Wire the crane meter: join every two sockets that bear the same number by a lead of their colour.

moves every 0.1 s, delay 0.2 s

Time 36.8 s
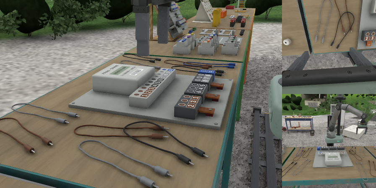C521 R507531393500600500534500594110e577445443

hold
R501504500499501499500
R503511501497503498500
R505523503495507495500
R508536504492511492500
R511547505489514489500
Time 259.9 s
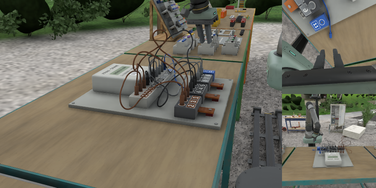C521 R563560542525595519428506569021e615443539

R501531501
R500519501501500501500
R500508500
hold
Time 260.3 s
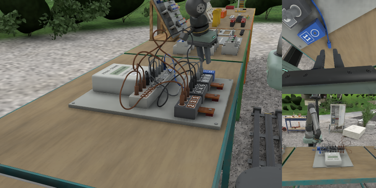C521 R564577543525594522432501573021e602449536

R500500500
hold
R500501501
R502504502501500499500
R504508504502499497500
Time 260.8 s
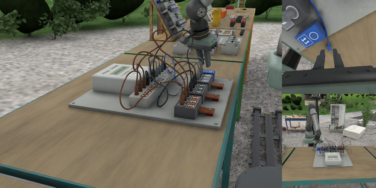C521 R564580543524594522432500573021e601450535

R506514506504498495500
R508518507505498495500
R507518505504499496500
R504515504503499497500
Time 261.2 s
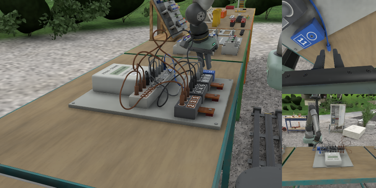C521 R565584545528593526431500572021e597453534

R502510502
R501505500
R500502500
R500501500500500500479
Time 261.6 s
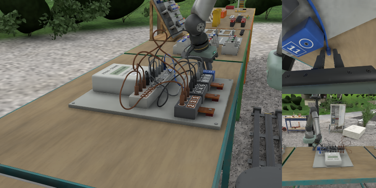C521 R567590547531590531430500571021e592458531

R500500500
hold
hold
R500499500
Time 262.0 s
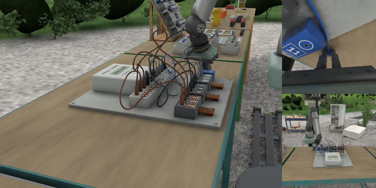C521 R568591546531590531430500571011e591458531

R500496500
R500491500
R500481500501501500500
R500470500501502500500
R501460500502503500500
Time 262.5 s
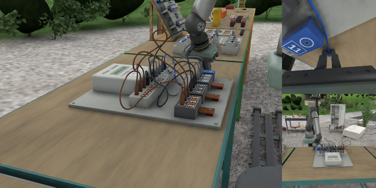C521 R567589547531590531430500571011e593457532

R501452501503504500500
R500446500503505501500
R500442501505506502500
R500443501508510503500
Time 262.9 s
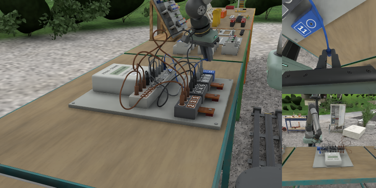C521 R568575547532589532432498573011e605448534

R500447501512515505500
R499454502516520508500
R499462501518523511500
R498470499520523514500
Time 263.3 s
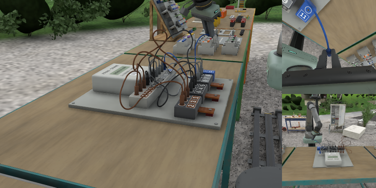C521 R568550547532588536443488581011e620441535

R497477496521523518500
R496485492521522522500
R495492488520521525500
R494502483518520527500
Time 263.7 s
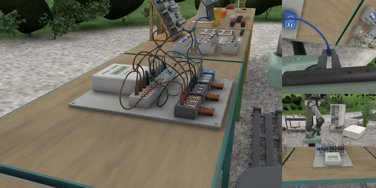C521 R567533546528581551483452586011e626439534

R494510482516518529500
R493515483513515529500
R494516484510513529500
R494517485507511530500
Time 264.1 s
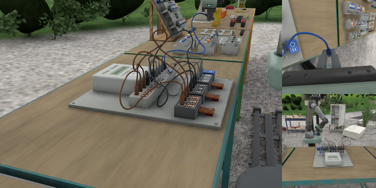C521 R565533540513574566532434568011e627439529

R494518486505510530500
R494521488503509532500e499505482
R494525490501508533500e498506479
R495530492499506530500
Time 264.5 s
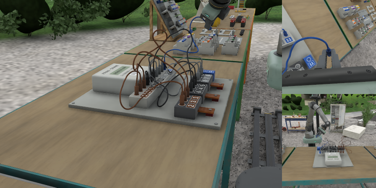C521 R562541533493568573570451552011e625441523

R496535494499505526500
R497540496499504519500
R498542498498502513500
R499537500498501507500
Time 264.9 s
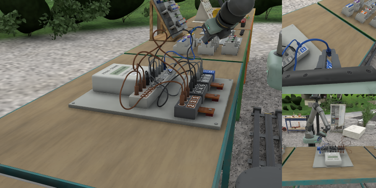C521 R560552530474561575588483545011e622445512

R500530500499500503500
R500520499499500502500
R501511499
R501504500
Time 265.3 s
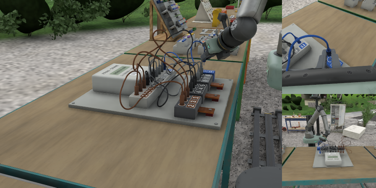C521 R559570529465557574591500542011e614454500

hold
hold
R500500500
hold
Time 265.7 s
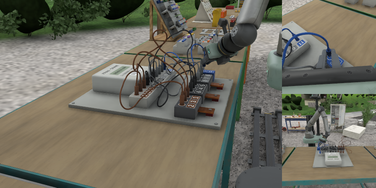C521 R560573529465557574591501542011e613456498

R500501500502500500500
R500502500503500500500
R500504500
R500506500
R500508500
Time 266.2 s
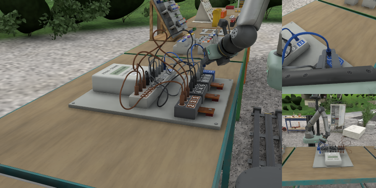C521 R560574529465556575591500542011e612457497

R500509500
R500510500
R500511500
hold
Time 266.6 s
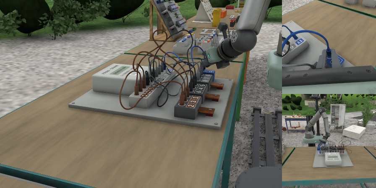C521 R560576529465555576591500542011e611460495

hold
R500503500
R500500500
hold
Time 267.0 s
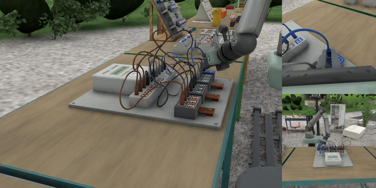C521 R560578529465554576591500542011e610461493

R500499500
hold
hold
R500499500500500500510
hold
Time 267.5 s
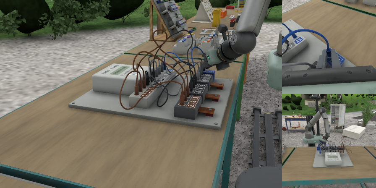C521 R560578529465555576591500542011e610460494

hold
hold
R501499498
R502497496
R504490491
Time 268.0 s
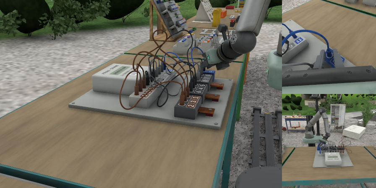C521 R560577529465555575591500542021e610460494

R506481486
R507469484
R507457485
R505449489500500500505
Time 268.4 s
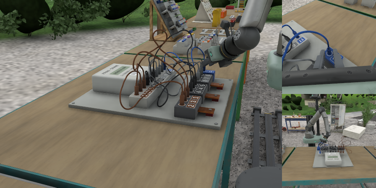C521 R561573525465555575591500542021e614457496

R502446494
R501447497501501500540
R500449499501501500540
R500459500501500500524
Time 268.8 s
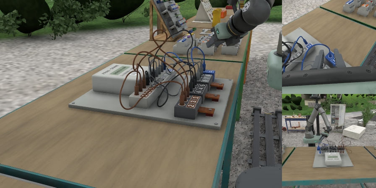C521 R564551520465556575590500543026e626445509

R499472501
R499485500
hold
R500499500
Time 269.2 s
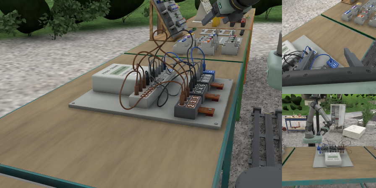C521 R564533520465555576591500542080e634439520

hold
hold
hold
hold
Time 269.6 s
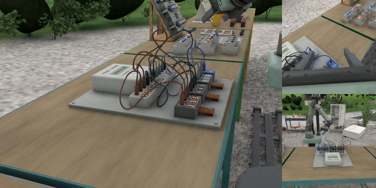C521 R564532520465555576591499542080e634439520

hold
hold
hold
hold
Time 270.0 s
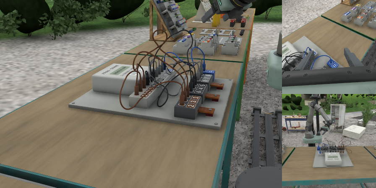C521 R564532520465555576591500542080e634439520

hold
hold
hold
hold
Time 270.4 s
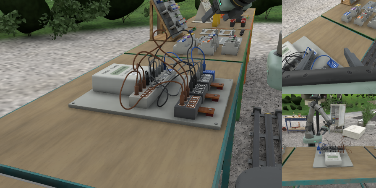C521 R564532520465555576591500542080e634439520

done
